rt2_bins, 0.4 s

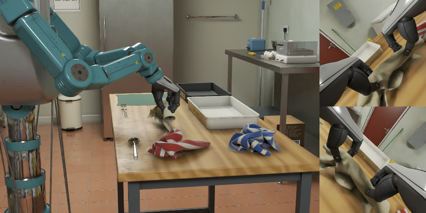R 526 -67 77, -3 10 -99, 98 18 -2, 0, tips 17 35 124, 21 53 126, 4 48 124. L 525 60 77, -4 -10 -99, -98 18 2, 4, tips 16 -35 124, 20 -55 124, 4 -55 125. Base. Camera 292 -1652 437, 13 97 -21, 99 -13 -1

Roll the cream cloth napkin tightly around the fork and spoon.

0 118 128 112 127 132 128 255 128 128 128 128 128 128 128 128 128 118 128 113 129 133 128 255 128 128 128 128 128 128 128 128 128 128 128 128
